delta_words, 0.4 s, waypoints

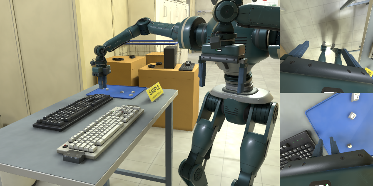R -227 363 1429, 0 100 0, 52 0 85, 23. L 233 191 725, 0 100 0, -72 0 70, 110. Base. Camera 419, -1 28 96, 100 3 0

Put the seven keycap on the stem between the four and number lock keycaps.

R left 28 down 20 away 140 cw 3 L right 0 B500500500
